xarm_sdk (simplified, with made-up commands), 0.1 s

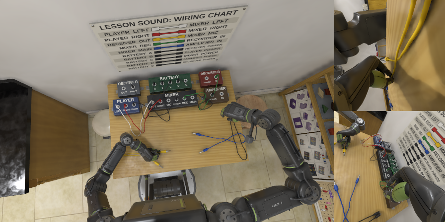R 425 -352 1077, 0 0 -100, 63 77 0, 6, tips 15 32 125, 16 61 126, 6 43 74, -10 40 66, -21 39 60. L 300 13 832, 6 -79 -61, 99 10 -3, 0, tips 14 -39 125, 16 -54 126, 6 -44 71, -10 -40 64, -21 -39 57. Base. Camera 304 -44 1965, 21 -3 -98, -13 -99 0
right.set_servo_cartesian([424.9, -352.4, 1076.8, 179.8, 0.1, 140.7])
right.set_gripper_position(49)
right.move_thumb(15.4, 31.8, 124.8)
right.move_index(15.6, 61.5, 125.8)
right.move_middle(6.4, 43.3, 74.5)
right.move_ring(-9.7, 40.0, 66.4)
right.move_little(-21.3, 39.4, 60.0)
left.set_servo_cartesian([300.4, 12.7, 831.6, -176.7, 52.3, 98.2])
left.set_gripper_position(0)
left.move_thumb(14.4, -39.3, 124.8)
left.move_index(16.3, -53.6, 126.2)
left.move_middle(6.1, -44.1, 71.2)
left.move_ring(-9.5, -40.3, 63.6)
left.move_little(-20.8, -38.9, 57.1)
base.move(0.0, 0.0, 0.0)

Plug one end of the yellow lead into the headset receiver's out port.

right.set_servo_cartesian([425.2, -352.5, 1076.6, 179.9, 0.0, 140.7])
right.set_gripper_position(52)
right.move_thumb(15.5, 31.6, 124.9)
right.move_index(15.5, 61.5, 125.9)
right.move_middle(6.3, 43.3, 74.1)
right.move_ring(-9.7, 40.0, 66.5)
right.move_little(-21.4, 39.5, 59.6)
left.set_servo_cartesian([301.3, 13.4, 829.4, -176.8, 52.0, 98.3])
left.move_thumb(15.5, -50.2, 121.8)
left.move_index(18.4, -42.5, 122.1)
left.move_middle(6.1, -44.1, 69.1)
left.move_ring(-9.5, -40.4, 61.2)
left.move_little(-20.9, -39.3, 55.1)
base.move(0.1, 0.0, 0.0)
